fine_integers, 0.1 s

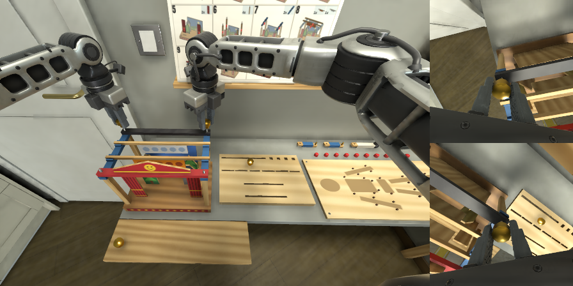R 519 -32 257, 0 0 -100, 65 -76 0, 26. L 556 236 257, 0 0 -100, -56 -83 0, 26. Base. Head -7 47. Camera 119 -10 595, 68 -8 -73, -12 -99 0
51860,-3152,25684,-29465,-10810,0,2585,55565,23594,25716,30044,-9180,-21,2589,0,0,0,-1210,8212

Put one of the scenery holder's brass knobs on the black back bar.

51860,-3151,25584,-29471,-10792,5,1905,55466,23606,25516,30046,-9180,-21,1984,-12,5,-1,-1219,8212
